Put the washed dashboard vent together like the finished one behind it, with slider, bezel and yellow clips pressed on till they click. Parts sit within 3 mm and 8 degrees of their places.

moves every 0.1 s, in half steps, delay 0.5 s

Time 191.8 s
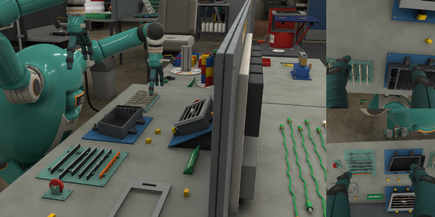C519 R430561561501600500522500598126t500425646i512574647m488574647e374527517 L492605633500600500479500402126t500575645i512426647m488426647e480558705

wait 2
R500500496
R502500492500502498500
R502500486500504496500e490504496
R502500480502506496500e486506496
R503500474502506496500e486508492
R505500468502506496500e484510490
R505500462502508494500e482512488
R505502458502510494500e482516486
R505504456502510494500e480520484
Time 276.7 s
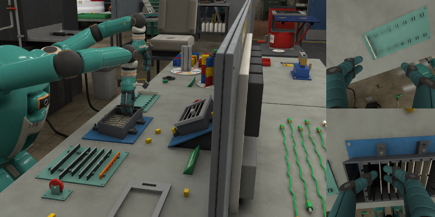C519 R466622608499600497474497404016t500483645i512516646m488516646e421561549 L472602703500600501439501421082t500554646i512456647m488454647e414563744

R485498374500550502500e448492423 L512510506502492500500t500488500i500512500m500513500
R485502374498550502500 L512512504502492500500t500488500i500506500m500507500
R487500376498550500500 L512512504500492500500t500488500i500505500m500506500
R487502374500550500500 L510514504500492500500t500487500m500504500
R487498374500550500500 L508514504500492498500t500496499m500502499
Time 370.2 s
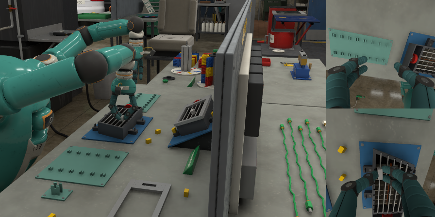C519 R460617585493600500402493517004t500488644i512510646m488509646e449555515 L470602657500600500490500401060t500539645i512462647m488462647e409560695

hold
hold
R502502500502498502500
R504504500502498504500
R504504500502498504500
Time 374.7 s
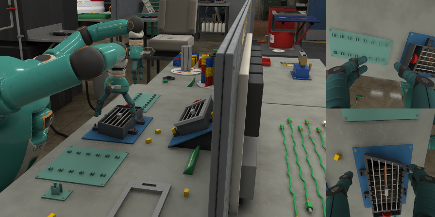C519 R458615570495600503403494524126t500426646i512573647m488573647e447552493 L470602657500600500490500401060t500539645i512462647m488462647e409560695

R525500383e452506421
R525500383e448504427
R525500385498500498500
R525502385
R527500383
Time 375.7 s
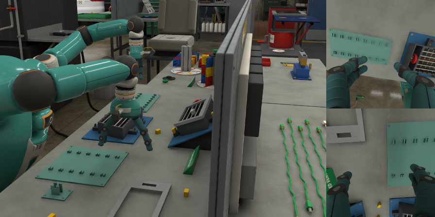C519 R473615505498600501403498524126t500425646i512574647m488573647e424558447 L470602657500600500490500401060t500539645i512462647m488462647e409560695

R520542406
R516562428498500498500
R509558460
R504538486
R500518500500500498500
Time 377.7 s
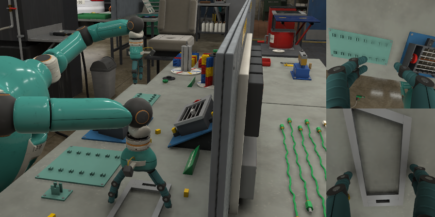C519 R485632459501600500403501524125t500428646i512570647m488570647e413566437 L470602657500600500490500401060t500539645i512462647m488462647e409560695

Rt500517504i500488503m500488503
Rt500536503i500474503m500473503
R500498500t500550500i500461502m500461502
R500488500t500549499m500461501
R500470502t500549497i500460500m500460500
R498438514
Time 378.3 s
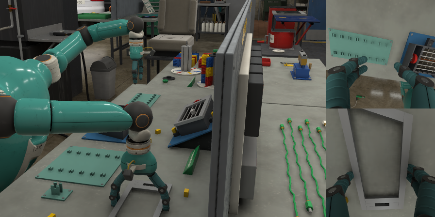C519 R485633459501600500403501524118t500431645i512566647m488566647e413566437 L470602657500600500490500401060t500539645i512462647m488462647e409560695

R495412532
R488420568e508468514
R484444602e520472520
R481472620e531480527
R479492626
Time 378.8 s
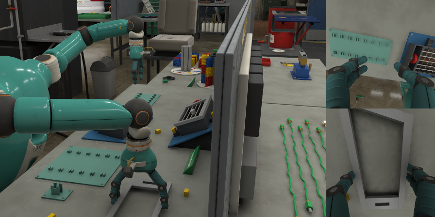C519 R485628460501600500403501524113t500434646i512564647m488564647e413564437 L470602657500600500490500401060t500539645i512462647m488462647e409560695

R477500625
R477500625
R479500626e551486551
R479500628e555484561
R477500627e556488569
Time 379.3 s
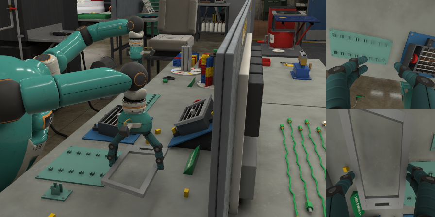C519 R480613484501600500403501524113t500434646i512564647m488564647e419558443 L470602657500600500490500401060t500539645i512462647m488462647e409560695

R479500626e554486577
R479500626
R479500626
R479500626
R479500626
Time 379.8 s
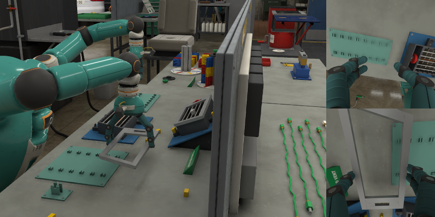C519 R474613519501600500403501524113t500434646i512564647m488564647e433555459 L470602657500600500490500401060t500539645i512462647m488462647e409560695

R479500628e527490611
R479500628e517490614
R479500626
R479502624
R481502620
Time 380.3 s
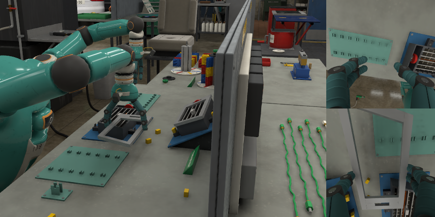C519 R467613557501600500403501524113t500434646i512564647m488564647e445552485 L470602657500600500490500401060t500539645i512462647m488462647e409560695

R483508606
R488512570
R493514532
R500508510
R500504502
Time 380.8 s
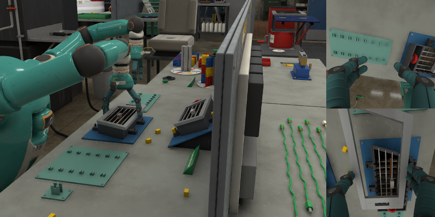C519 R461613588500600500403500524113t500434646i512564647m488564647e447552518 L470602657500600500490500401060t500539645i512462647m488462647e409560695

hold
hold
R500500500502500498500
R498500500
hold
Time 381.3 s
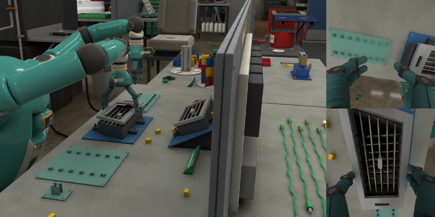C519 R459616602500600501403500524113t500434646i512564647m488564647e445554528 L470602657500600500490500401060t500539645i512462647m488462647e409560695

R498504500
R500512500
R500520500
R500518500
R500514500
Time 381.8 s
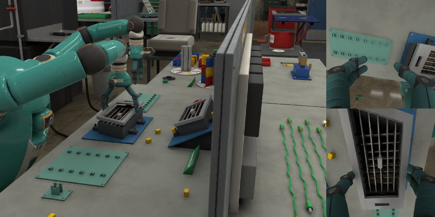C519 R458616602501600502403501524113t500434646i512564647m488564647e446554527 L470602657500600500490500401060t500539645i512462647m488462647e409560695

hold
R500502500
hold
hold
R500508500
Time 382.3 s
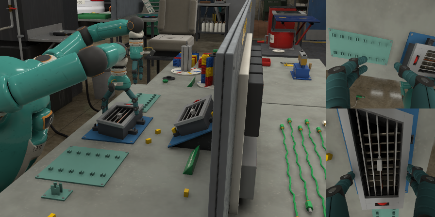C519 R458620602501600502403501524113t500434646i512564647m488564647e446556527 L470602657500600500490500401060t500539645i512462647m488462647e409560695

R500514500
R500520500
R500526500t500551498i500462501m500462501
R500530500
R500532498
R500532498
hold
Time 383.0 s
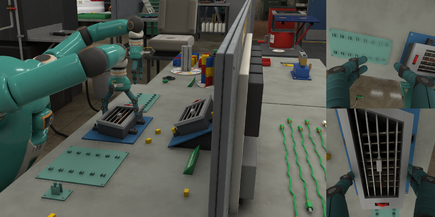C519 R458620602501600502403501524113t500433646i512564647m488564647e446556527 L470602657500600500490500401060t500539645i512462647m488462647e409560695

hold
R500518500
R500506500
R500500500
R500496500
R500496500
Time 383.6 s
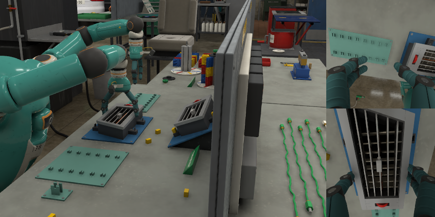C519 R458621602501600503403500524113t500434646i512564647m488564647e447557527 L470602657500600500490500401060t500539645i512462647m488462647e409560695

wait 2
R500500500t500526503i500480503m500480503
R500502500t500501500i500500501m500500501
Rt500499500i500501500m500501500
Rt500497500i500502500m500502500
R500500500t500497500i500503500m500503500
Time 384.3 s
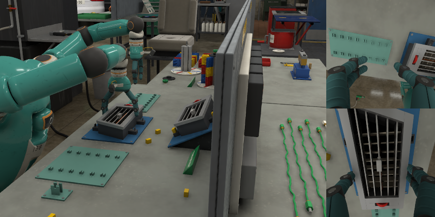C519 R458620602501600502403500524113t500433646i512564647m488564647e446556527 L470602657500600500490500401060t500539645i512462647m488462647e409560695

R500496500t500492499i500507500m500507500
R500482500t500493500
R500470500t500496500i500504500m500504500
R500462500t500500501
R500462500t500502500
R500476500
hold
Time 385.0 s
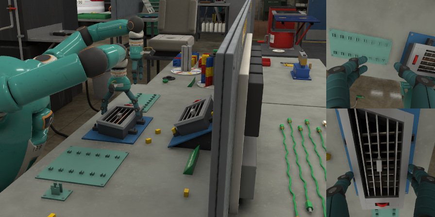C519 R458620602501600502403501524126t500426645i512572647m488572647e446556527 L470602657500600500490500401060t500539645i512462647m488462647e409560695

hold
hold
R510500494500496502500t500509500i500492500m500492500
R522500489500488502500t500513500i500488500m500488500
R528500487500482500500t500512500i500489500m500489500
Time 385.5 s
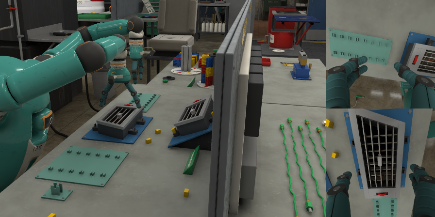C519 R458612602501600502403501524126t500425645i512574647m488574647e445552527 L470602657500600500490500401060t500539645i512462647m488462647e409560695

R528500487500478500500t500509500i500490499m500490499
R526500487500476500500t500506500i500489500m500490500
R526500487500476500500t500506500i500489500m500489500
R526500487500478502500t500505500i500488500m500489500
R526500487498478502500t500506500i500489500m500489500
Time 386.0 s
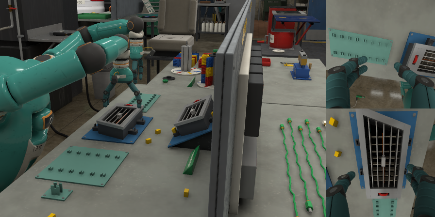C519 R463612599501600502401500514107t500438646i512562647m488562647e446553526 L470602657500600500490500401060t500539645i512462647m488462647e409560695

R526502487498476500500t500507500i500489500m500489500
R526500487500476500500t500508500i500488500m500488500
R526500487500476500500t500509500i500488500m500488500
R526500487500476500500t500509500i500488500m500488500
R526500487500478500500t500509500i500488500m500488500
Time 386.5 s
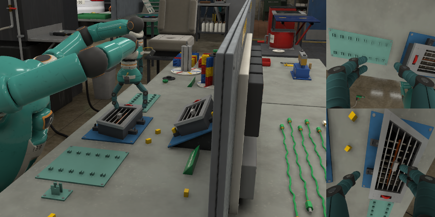C519 R470612596499600501400499492081t500447646i512545647m488546647e447556524 L470602657500600500490500401060t500539645i512462647m488462647e409560695

R526500487498478502500t500510500i500495500m500494500
R526500487498476502500t500512500i500494500m500494500
R526500489500476500500t500512500m500496500
R526502487500478500500t500504499i500496499m500496499
R526504487500476500500t500516495i500486496m500485496
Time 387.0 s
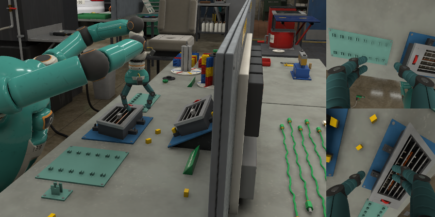C519 R477612592499600501404499472054t500458646i512530647m488530647e448558523 L470602657500600500490500401060t500539645i512462647m488462647e409560695

R526504489500476500500t500504499i500497499m500497499
R524506489498478500500t500515496i500490497m500490497
R524508487498478500500t500497502i500506502m500507502
R524510487500476500500i500506502
R524512489500476500500
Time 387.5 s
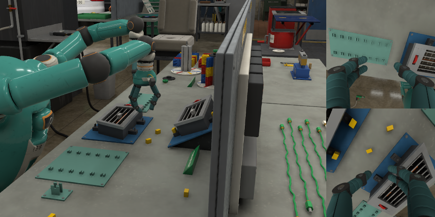C519 R484612589498600500413498451031t500473645i512521646m488521646e448561524 L470602657500600500490500401060t500539645i512462647m488462647e409560695

R522516491500476500500
R520518490498476500500m500501500
R518520490498478500500
R514524492500478500500
R512526494500476500500
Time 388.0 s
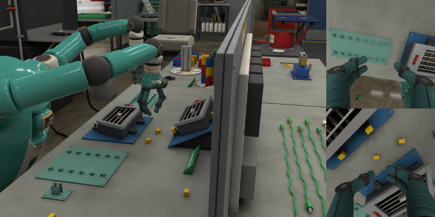C519 R491615585498600499426497433029t500476645i512522647m488522647e449563526 L470602657500600500490500401060t500539645i512462647m488462647e409560695

R510528496498476500500
R506530498498478500500
R504528498500480500500
R502526498500484500500
R502516498
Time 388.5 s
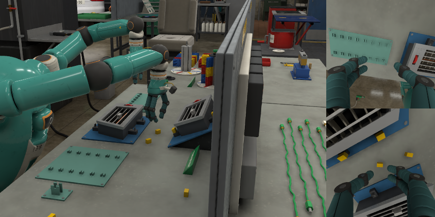C519 R496621583498600498443497418030t500476645i512523647m488523647e449567527 L470602657500600500490500401060t500539645i512462647m488462647e409560695

R500506500
hold
hold
R500516500502494500500t500503500i500496500m500496500
R502530502502490502500t500510500i500495500m500495500
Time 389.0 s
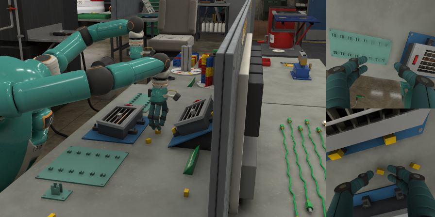C519 R497628582498600496456496410030t500476645i512523647m488523647e450571527 L470602657500600500490500401060t500539645i512462647m488462647e409560695

R502526502i500495500m500495500
R500514500t500504500i500495500m500495500
Rt500503500i500495500m500495500
Rt500500501i500499500m500499500
Rt500507498i500496498m500496498
Rt500512495i500492497m500492497
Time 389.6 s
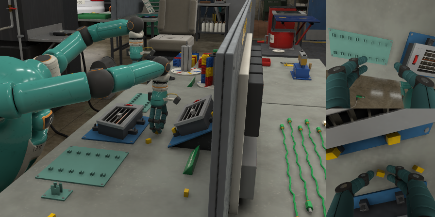C519 R497632583498600497460496408021t500481645i512520647m488520647e450574527 L470602657500600500490500401060t500539645i512462647m488462647e409560695

Rt500516493i500489496m500488496
R500498500t500513494i500492497m500487495
R500486502i500494498m500484494
R498472504500498500500t500509496i500498499m500484494
R488458518500488500500t500508497m500486495
